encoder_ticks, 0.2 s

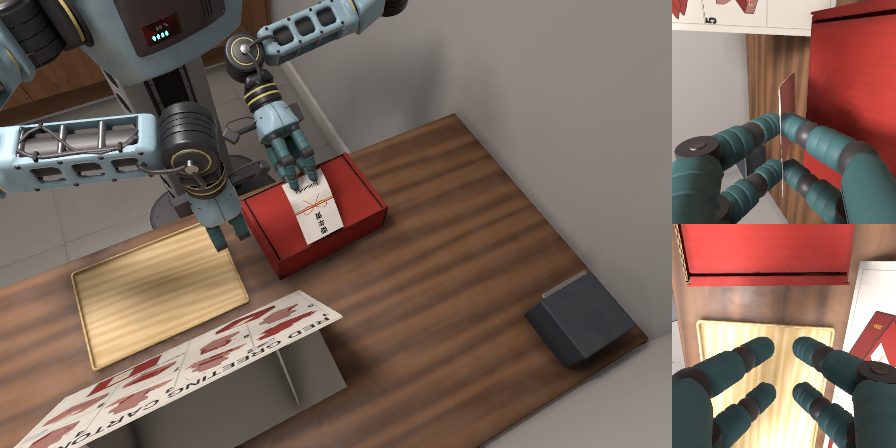R joints 104 50 -101 109 98 -87 72, 452 -187 149, 0 0 -100, 97 -24 0, 11, tips 19 -14 131, 19 14 131, -19 14 131, -19 -14 131. L joints 85 22 -98 126 22 -88 95, 469 -33 161, 82 -21 -53, -51 13 -85, 0, tips 19 3 130, 19 -8 131, -19 -7 130, -19 5 130. Torso joints 632. Base. Camera 811 -317 774, -34 37 -87, 71 71 3
3229,2618,902,3287,3166,1060,2864,11,19,-14,131,19,14,131,-19,14,131,-19,-14,131,3014,2297,929,3478,2297,1052,3128,0,19,3,130,19,-8,131,-19,-7,130,-19,5,130,632,0,0,2048

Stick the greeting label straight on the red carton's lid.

3222,2577,903,3260,3159,1066,2878,11,19,-14,131,19,14,131,-19,14,131,-19,-14,131,2997,2301,922,3496,2305,1038,3134,0,19,-7,125,19,12,120,-19,11,121,-19,-9,123,632,0,0,2048
